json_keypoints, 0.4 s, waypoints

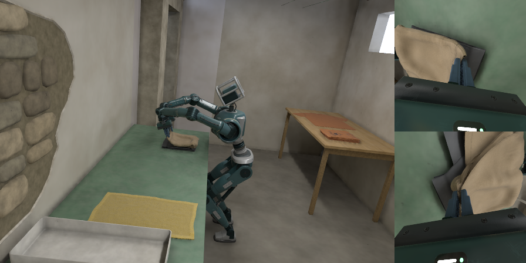R 499 -26 107, -34 7 -94, -94 2 34, 7. L 508 118 105, -34 -3 -94, 94 -4 -34, 3. Base. Camera 299 2254 866, -1 -95 -31, -99 -2 10
{"right": {"points": [539.7, -34.2, 219.8, 511.8, -26.3, 102.6, 486.8, -25.8, 111.6]}, "left": {"points": [548.1, 121.3, 217.5, 518.2, 117.4, 100.8, 496.8, 118.4, 108.4]}, "base": [0.0, 0.0, 0.000]}

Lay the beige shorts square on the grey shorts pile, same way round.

{"right": {"points": [548.8, -34.2, 212.3, 519.3, -27.0, 95.4, 494.1, -26.5, 104.9]}, "left": {"points": [557.7, 120.4, 210.8, 524.3, 116.2, 95.2, 505.6, 117.1, 102.3]}, "base": [0.0, 0.2, 0.000]}
